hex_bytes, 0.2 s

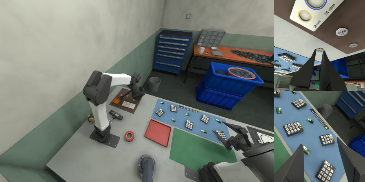R 483 526 236, -20 47 86, 71 -53 46, 75. L 7 598 511, 48 87 5, -8 -2 100, 15. Camera 647, 0 69 72, 100 0 0

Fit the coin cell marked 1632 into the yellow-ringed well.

7FF8007FF8008008000008BE75977173F7F66CDD20
